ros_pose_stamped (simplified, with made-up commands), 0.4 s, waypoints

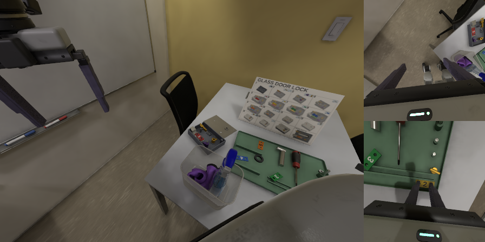R 26 -591 20, 0 -1 -100, -80 -60 0, 31. L 465 122 407, 0 0 -100, 0 -100 0, 128. Base. Head -23 43. Camera 146 -32 597, 67 -29 -68, -39 -92 0
right_pose: {position: {x: 0.0262, y: -0.5912, z: 0.0199}, orientation: {x: 0.894, y: -0.447, z: 0.003, w: 0.002}}
right_gripper: {position: 0.0309}
left_pose: {position: {x: 0.4648, y: 0.1216, z: 0.4067}, orientation: {x: 1.000, y: 0.001, z: 0.000, w: 0.001}}
left_gripper: {position: 0.1280}
base: {forward: 0.0000, left: 0.0000, turn_left: 0.000}
head: {pan: -0.401, tilt: 0.750}

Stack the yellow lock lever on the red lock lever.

right_pose: {position: {x: 0.0367, y: -0.5828, z: 0.0184}, orientation: {x: 0.895, y: -0.446, z: 0.002, w: 0.001}}
left_pose: {position: {x: 0.4648, y: 0.1211, z: 0.4069}, orientation: {x: 1.000, y: 0.001, z: 0.000, w: 0.000}}
